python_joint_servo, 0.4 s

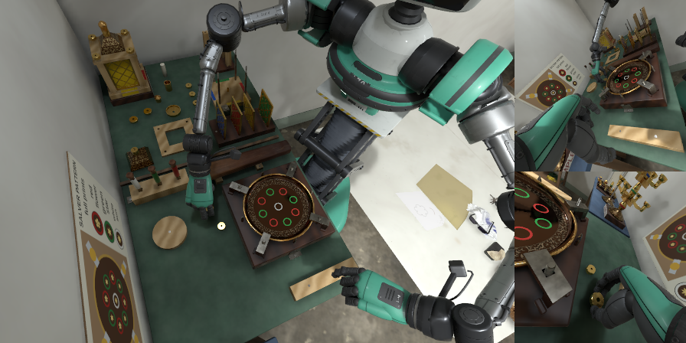R joints 90 33 -113 72 105 -27 -17, 599 -104 24, -1 0 -100, 67 75 -1, 22, tips 15 27 124, 24 63 125, 6 64 125, -10 41 57, -22 41 52. L joints 61 65 -50 79 119 -77 -72, 517 320 178, 5 -18 -98, -24 95 -18, 48, tips 15 -4 125, 15 -89 125, 6 -44 74, -9 -40 66, -21 -39 59. Torso joints 263. Base. Camera 755 188 805, -40 -31 -86, -71 70 8
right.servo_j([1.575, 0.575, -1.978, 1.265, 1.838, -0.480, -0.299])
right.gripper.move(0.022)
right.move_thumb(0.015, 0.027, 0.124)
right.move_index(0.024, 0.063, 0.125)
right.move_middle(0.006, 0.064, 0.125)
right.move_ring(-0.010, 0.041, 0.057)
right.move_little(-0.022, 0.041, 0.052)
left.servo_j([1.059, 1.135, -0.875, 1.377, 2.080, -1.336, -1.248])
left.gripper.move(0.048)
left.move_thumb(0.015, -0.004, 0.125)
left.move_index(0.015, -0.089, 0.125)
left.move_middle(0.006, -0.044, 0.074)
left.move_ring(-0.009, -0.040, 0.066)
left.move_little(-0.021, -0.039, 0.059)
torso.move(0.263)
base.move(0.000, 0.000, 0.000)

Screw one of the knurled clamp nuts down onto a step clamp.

right.servo_j([1.682, 0.683, -1.905, 1.480, 1.871, -0.636, -0.414])
right.gripper.move(0.007)
right.move_thumb(0.017, 0.049, 0.117)
right.move_index(0.022, 0.051, 0.121)
right.move_middle(0.006, 0.053, 0.121)
right.move_ring(-0.010, 0.043, 0.056)
right.move_little(-0.021, 0.041, 0.052)
left.servo_j([1.057, 1.138, -0.874, 1.381, 2.081, -1.334, -1.248])
left.gripper.move(0.047)
left.move_index(0.015, -0.090, 0.125)
left.move_little(-0.021, -0.039, 0.060)
